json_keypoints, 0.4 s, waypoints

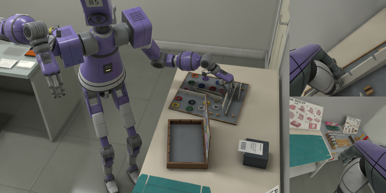R 431 -321 572, 0 0 -100, 100 0 0, 96, tips 15 -12 123, 21 106 124, 4 106 125, -13 107 122. L 306 628 75, 15 13 -98, -73 -66 -19, 0, tips 15 -41 124, 23 -53 125, 6 -53 125, -10 -41 58. Base. Camera 1574 -434 1397, -71 30 -64, 43 90 -6
{"right": {"points": [430.6, -321.3, 691.6, 372.7, -321.2, 571.6, 488.7, -321.1, 571.6], "thumb": [14.9, -12.0, 123.1], "index": [21.1, 105.6, 124.2], "middle": [3.9, 106.3, 125.3], "ring": [-12.5, 106.7, 121.6]}, "left": {"points": [288.1, 612.6, 193.2, 298.5, 621.1, 73.5, 313.1, 634.3, 77.4], "thumb": [14.9, -40.5, 123.5], "index": [23.2, -53.4, 125.4], "middle": [6.1, -53.4, 124.8], "ring": [-9.6, -40.9, 58.2]}, "base": [0.0, 0.0, 0.000]}

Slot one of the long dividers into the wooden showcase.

{"right": {"points": [430.7, -321.2, 691.5, 372.7, -321.1, 571.6, 488.7, -321.0, 571.5]}, "left": {"points": [287.8, 606.7, 219.1, 297.1, 614.8, 99.3, 311.3, 628.4, 103.0], "thumb": [17.2, -58.2, 115.9], "index": [21.1, -43.7, 121.4], "middle": [5.4, -45.3, 120.2], "ring": [-10.7, -42.4, 56.3]}}
